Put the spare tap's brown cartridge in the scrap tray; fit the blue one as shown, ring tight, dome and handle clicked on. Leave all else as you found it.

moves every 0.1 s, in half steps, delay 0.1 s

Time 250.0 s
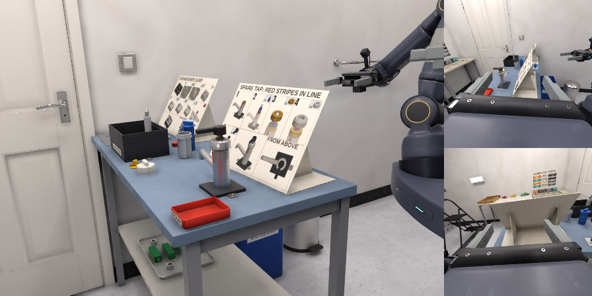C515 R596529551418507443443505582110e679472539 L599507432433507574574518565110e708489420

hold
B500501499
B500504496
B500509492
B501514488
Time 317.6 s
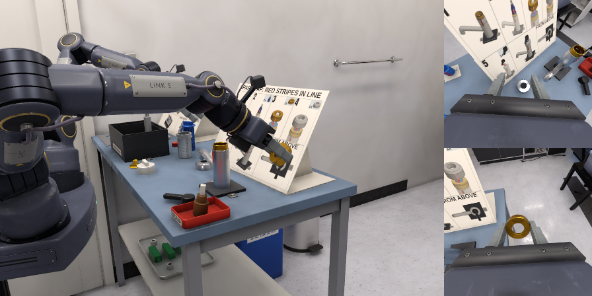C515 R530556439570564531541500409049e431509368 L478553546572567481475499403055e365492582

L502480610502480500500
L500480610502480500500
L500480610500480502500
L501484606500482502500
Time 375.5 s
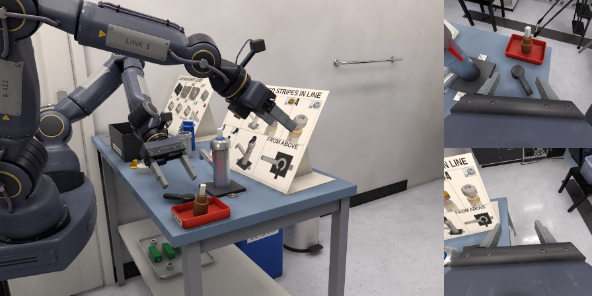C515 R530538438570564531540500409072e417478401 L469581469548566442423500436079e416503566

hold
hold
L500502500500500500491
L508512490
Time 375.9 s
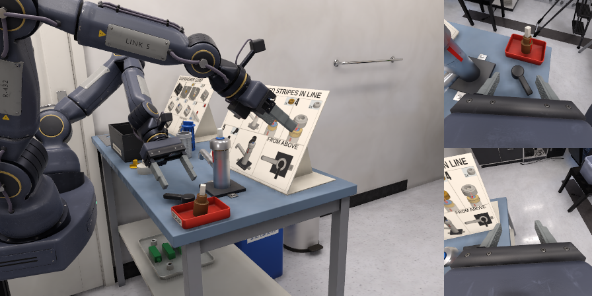C515 R530538438570564531540500409072e417478401 L469582469548566442423500436079e417504566

L516524478500502500500
L522532469
L524532469500502500500
L519528476
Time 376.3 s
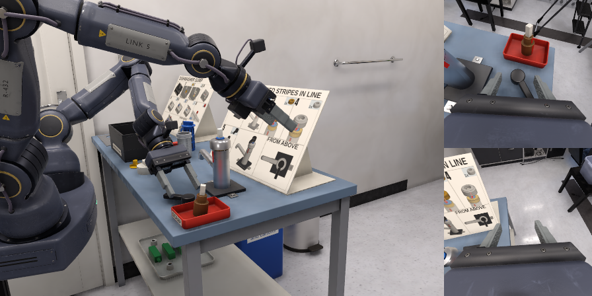C515 R530538438570564531540500409072e417478401 L474588463547566442422499437070e425511562

L511518483
L505508493500500498500
hold
L500498500
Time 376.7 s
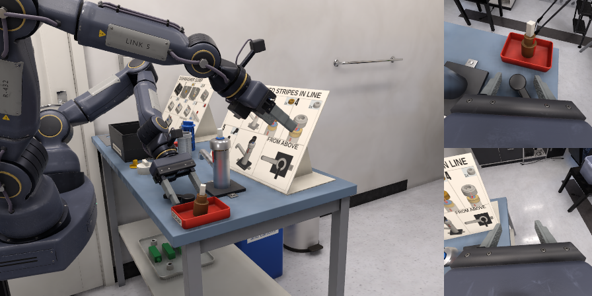C515 R530538438570564531540500409072e416478401 L476591461547566441422500437070e428515561

hold
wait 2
L496498501500500500460
L496498501500500500460
L498500500500500500460
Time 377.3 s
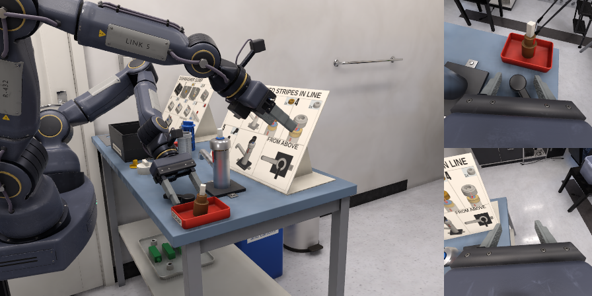C515 R530538438570564531540500409072e416478401 L476591460547566442422500437069e428515561

L498500500500500500460
L498498500500500500460
L498498500500500500465
hold
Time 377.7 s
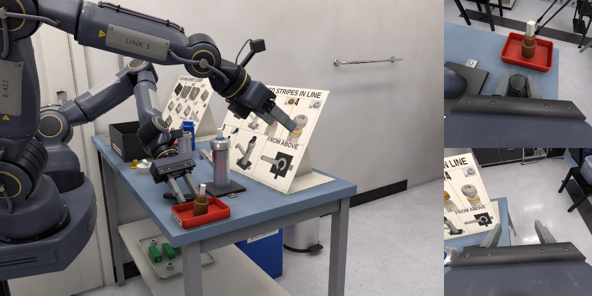C515 R530538438570564531540500409072e416478401 L476591460547566442422500437035e428515561

hold
L498488500
L498470500
L501446504500496500500
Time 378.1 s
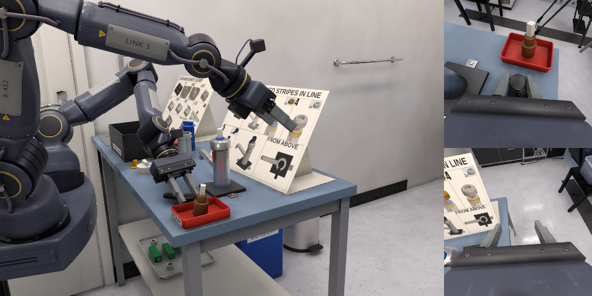C515 R530538438570564531540500409072e416478401 L476590460547566442422500437035e428514560

L508424511500490500500
L516410519500482500500e449432490
L526400529500472498500
L532402536500466500500
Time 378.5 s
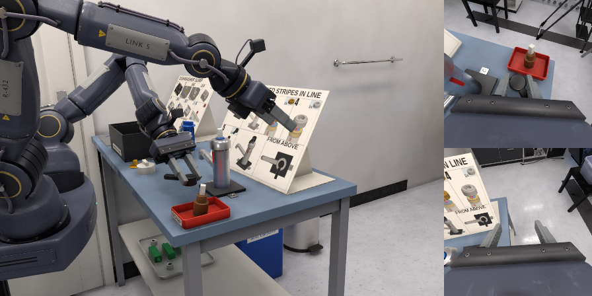C515 R530538438570564531540500409072e416478401 L479573463552566447429500430035e416497558

L535400540500462500500
L532410538500462500500
L532422538500462500500
L532436538500462500500
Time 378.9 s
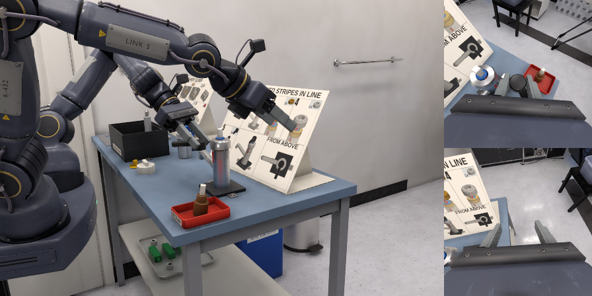C515 R530538438570564531540500409072e417478401 L486554471564566461448500414035e409490556

L531448541502462498500
L531456541502462498500
L531464541500462500500
L526474536500466500500
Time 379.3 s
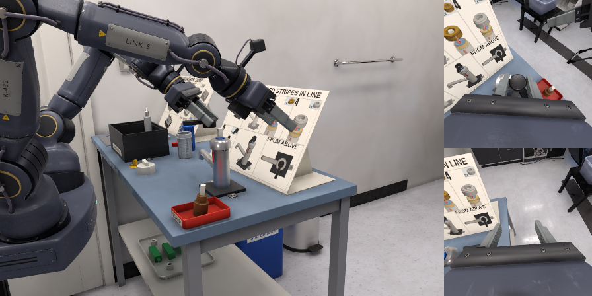C515 R530538438570564531540500409072e417478401 L494542480573566483478500402035e405485551

L520482529500472500500
L512496520500480498500
L507516513500490498500
L501526506502496500500
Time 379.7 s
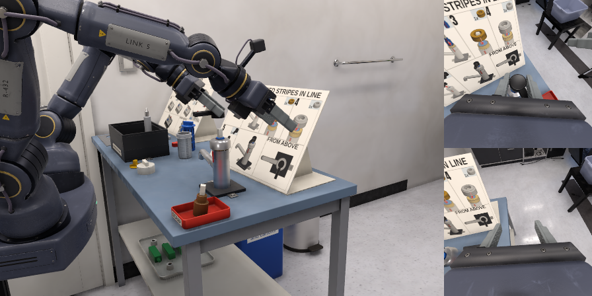C515 R530538438570564531540500409072e417478401 L498539485575566496495500400035e407485548

L498524502
L498514500500500500500
L496506501
hold
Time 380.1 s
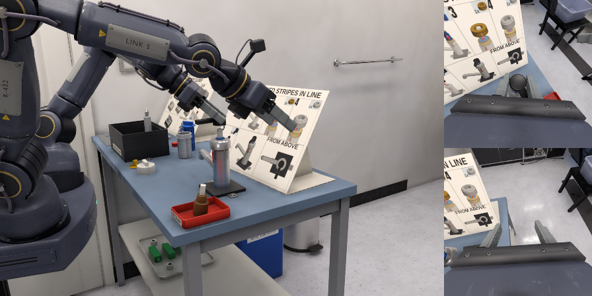C515 R530538438570564531540500409072e417478401 L499544486575566498497500400035e408486547

hold
L498498500
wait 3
L498502500
L498506500
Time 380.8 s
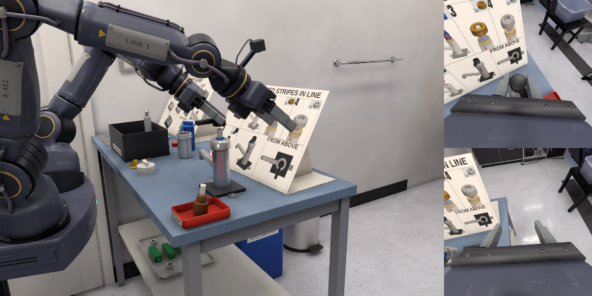C515 R530538438570564531540500409072e417478401 L499545486575566498497500400035e408486547

L498508500
L498510500
L498510500
L498510500
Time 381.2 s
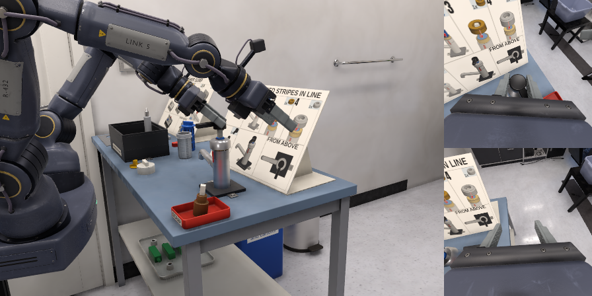C515 R530538438570564531540500409072e417478401 L499547486575566498497500400035e409486547

L498510500
L498510498
L498504498
hold
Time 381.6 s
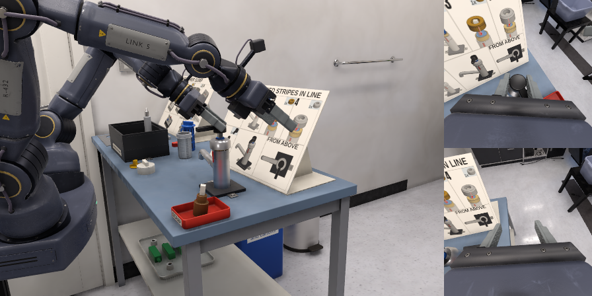C515 R530538438570564531540500409072e417478401 L499549486575566498497500400035e410487547

hold
L498506498e507508507
L498514500e509510506
L498518500
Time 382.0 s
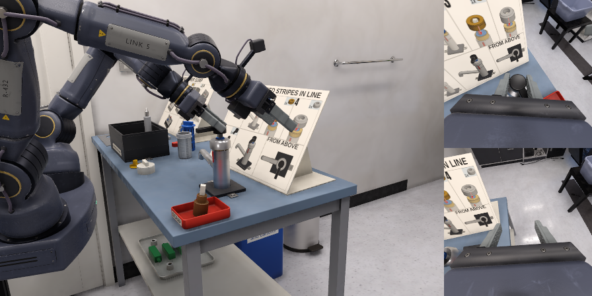C515 R530538438570564531540500409072e417478401 L499550486575566498497500400035e410487547

L498522500
hold
L498522500
hold
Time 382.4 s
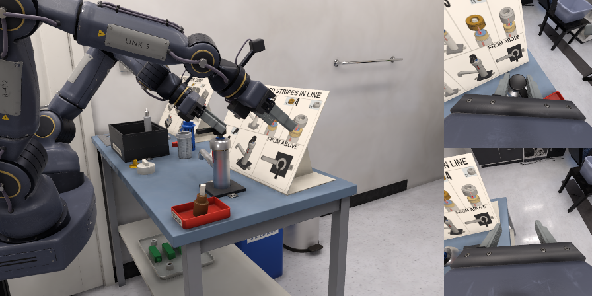C515 R530538438570564531540500409072e417478401 L499550486576565498497500400035e411488547

L498520500500502502500
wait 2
L498514500
L498506500
L498500500
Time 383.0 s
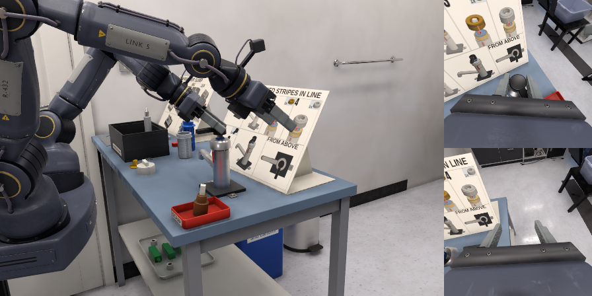C515 R530538438570564531540500409072e417478401 L499550486576565498497500400035e411488547

L498494500
L498492500
hold
hold
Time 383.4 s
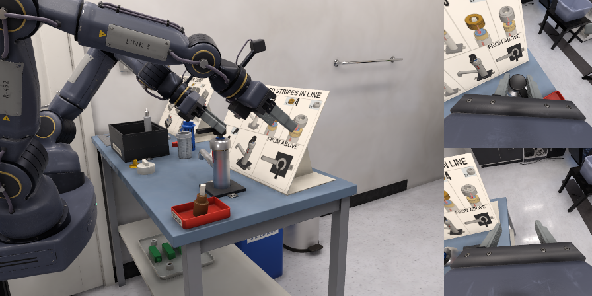C515 R531538438570564531540500409072e416478401 L499550486575566498497500400035e410488547

L496498501500500500500
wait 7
L498498500500500500535
hold
hold
hold
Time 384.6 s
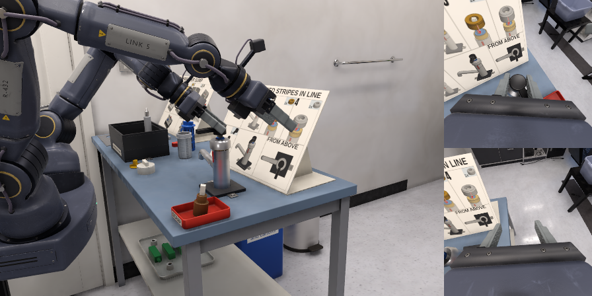C515 R530538438570564531540500409072e416478401 L499550486575566497497500400043e410488547

hold
hold
L494496501
L486486501
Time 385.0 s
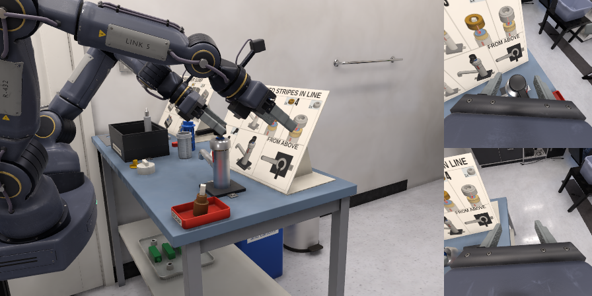C515 R530538438570564531540500409072e417478401 L499550486575566498497500400070e410488547

L474474501
L460464502
L445454503
L438448505
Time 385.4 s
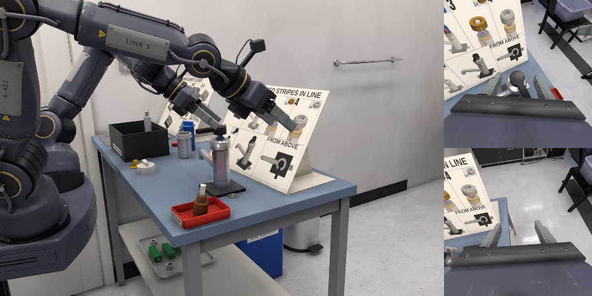C515 R530538438570564531540500409072e416478401 L494545486575566497497500400070e406485548

L433444503
L437448503
L445452501
L459464500
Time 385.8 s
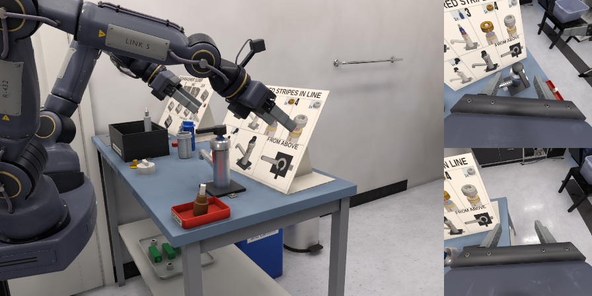C515 R530538438570564531540500409072e417478401 L479533486575566497497500400070e390478551

L472476502
L486490501
hold
hold
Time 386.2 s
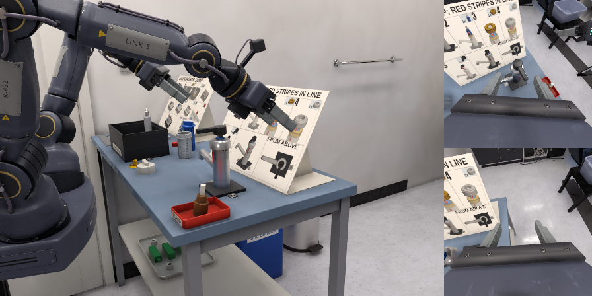C515 R530538438570564531540500409072e417478401 L474529487575566498497500400070e386477551

hold
hold
hold
hold
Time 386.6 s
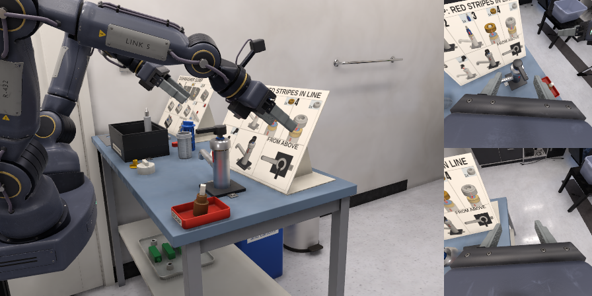C515 R530538438570564531540500409072e417478401 L474529487575566498497500400070e386477551

hold
hold
hold
hold
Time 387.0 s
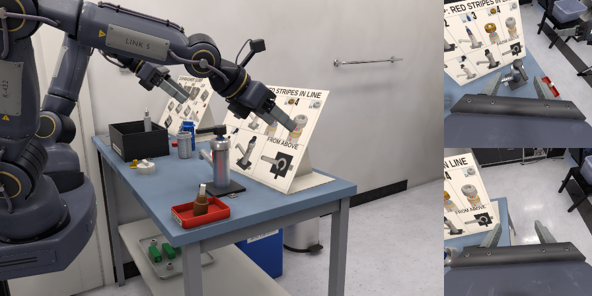C515 R530538438570564531540500409072e417478401 L474529487575566498497500400070e386477551

done
